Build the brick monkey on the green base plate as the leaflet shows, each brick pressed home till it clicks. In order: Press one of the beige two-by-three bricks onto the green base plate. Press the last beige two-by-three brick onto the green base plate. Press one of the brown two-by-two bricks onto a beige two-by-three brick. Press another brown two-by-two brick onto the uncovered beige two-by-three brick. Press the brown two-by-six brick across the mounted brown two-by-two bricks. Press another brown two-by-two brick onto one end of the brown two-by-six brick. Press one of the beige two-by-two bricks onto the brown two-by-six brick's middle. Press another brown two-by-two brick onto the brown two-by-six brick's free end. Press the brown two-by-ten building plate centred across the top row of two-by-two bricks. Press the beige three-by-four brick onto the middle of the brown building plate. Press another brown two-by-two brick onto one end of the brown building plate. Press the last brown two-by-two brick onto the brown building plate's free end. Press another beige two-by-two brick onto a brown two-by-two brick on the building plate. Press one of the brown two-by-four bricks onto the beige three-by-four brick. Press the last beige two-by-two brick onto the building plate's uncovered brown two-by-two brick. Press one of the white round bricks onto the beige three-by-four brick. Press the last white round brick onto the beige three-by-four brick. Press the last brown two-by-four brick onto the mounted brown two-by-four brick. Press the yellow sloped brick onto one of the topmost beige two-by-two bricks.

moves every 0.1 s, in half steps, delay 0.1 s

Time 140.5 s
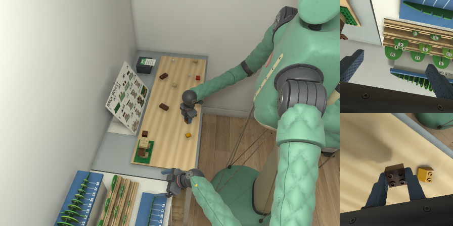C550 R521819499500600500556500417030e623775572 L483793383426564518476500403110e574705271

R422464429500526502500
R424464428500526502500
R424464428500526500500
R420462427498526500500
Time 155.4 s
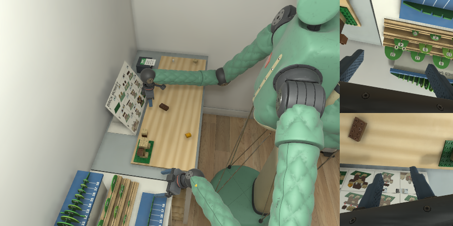C550 R467793522500600500517500401047e584771559 L483793383426564518476500403110e574705271

R520518613500484500500
R520520614500482500500
R520520614500482500500
R520520613500484500500
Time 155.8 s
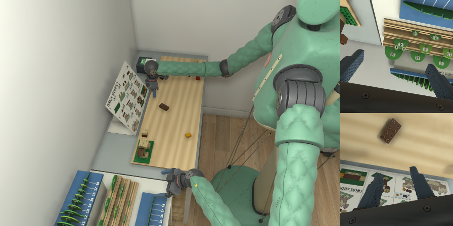C550 R471797546500600500529500404047e592767574 L483793384426564518476500403110e574705271

R520518614500484500500
R520518613500482500500
R519518611500482502500
R519520611500484500500
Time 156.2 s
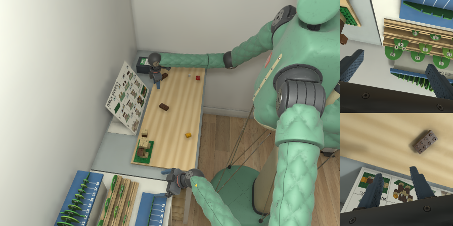C550 R475802569500600500541500409047e600761587 L483793384426564518476500403110e574704271

R520520613500484500500
R519520611500484500500
R520520614502482501500
R520520614500482502500
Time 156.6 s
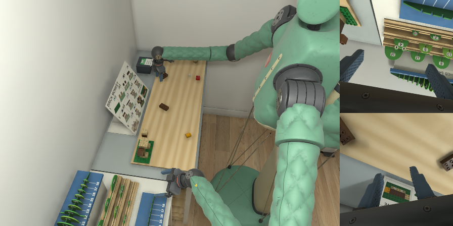C550 R479806593500600500552500414047e605755598 L483793384426564518476500403110e574704271

R519520611500484500500
R519524611500484500500
R519532609500482500500
R518550588500484500500
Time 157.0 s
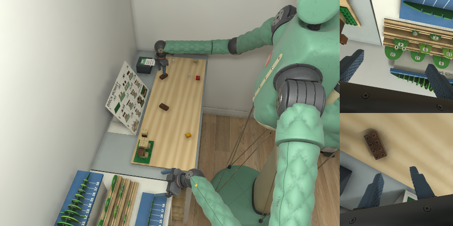C550 R482812615500600499562500422047e608749605 L483793384426564518476500403110e574704271

R513568569502484500500
R507566535502488501500
R503552514500492502500
R502530501
